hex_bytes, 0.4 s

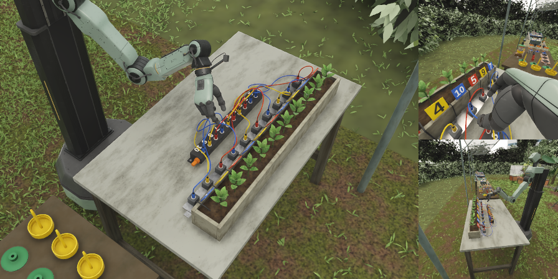R 45 1269 1170, 47 86 -18, -36 0 -93, 33, tips 19 20 149, 19 92 150, 8 53 90, -13 49 80. Base. Camera 2270, 0 77 63, 100 0 0

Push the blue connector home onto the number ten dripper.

80D7FD7EA8008008009417FE7B380080584A801800800800800800800800800800
